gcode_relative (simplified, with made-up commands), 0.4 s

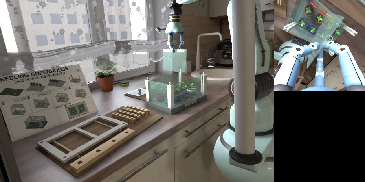R 400 -83 309, 2 0 -100, -1 -100 0, 6, tips 0 -7 146, 11 8 147, -11 8 147. Base. Camera -236 773 397, 72 -63 -28, -67 -74 -7

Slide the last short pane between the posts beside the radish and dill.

G91 G1 X-11.8 Y-91.9 Z-2.0 A-0.3 B-0.3 C-2.6 S0.0
M100 (thumb) 0.0 7.7 -3.3
M100 (index) -1.9 -6.0 -1.4
M100 (middle) 1.8 -7.1 -1.5
